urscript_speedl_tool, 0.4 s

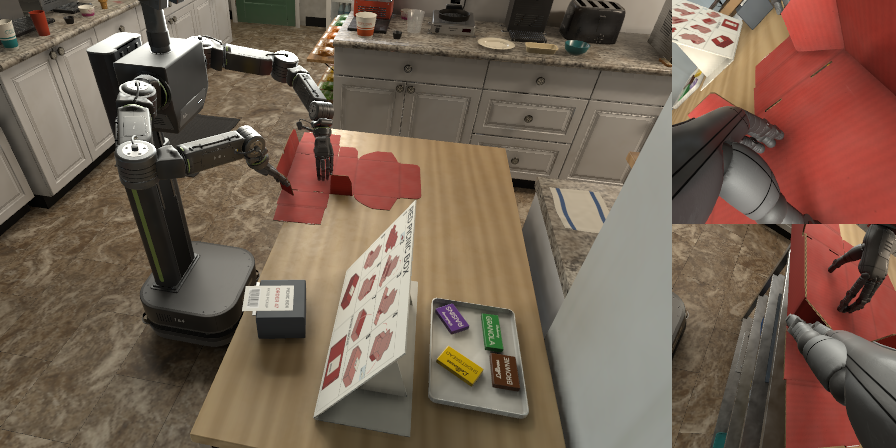R -207 814 1145, -18 96 -23, 57 29 77, 24, tips 47 87 62, 22 119 82, 5 128 87, -14 121 82, -34 103 71. L -35 863 1351, 1 100 -2, -9 2 100, 81, tips 13 8 103, 18 -89 104, 4 -89 105, -11 -90 102, -24 -88 86. Base. Camera 1757, 2 63 77, 100 -3 0

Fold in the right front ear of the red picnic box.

speedl(in_tool([-0.023, 0.109, -0.042, 0.10, -0.17, -0.48]), a=5) # right
rq_move(179) # right
set_thumb([0.000, 0.000, 0.000]) # right
set_index([0.000, 0.000, 0.000]) # right
set_middle([-0.003, 0.002, -0.004]) # right
set_ring([0.000, 0.000, 0.000]) # right
set_little([0.000, 0.000, 0.000]) # right
speedl(in_tool([0.000, 0.000, 0.000, 0.00, 0.00, 0.00]), a=5) # left
rq_move(1) # left
set_thumb([0.000, 0.000, 0.000]) # left
set_index([0.000, 0.000, 0.000]) # left
set_middle([0.000, 0.000, 0.000]) # left
set_ring([0.000, 0.000, 0.000]) # left
set_little([0.000, 0.000, 0.000]) # left
set_base([0.000, 0.000, 0.000])
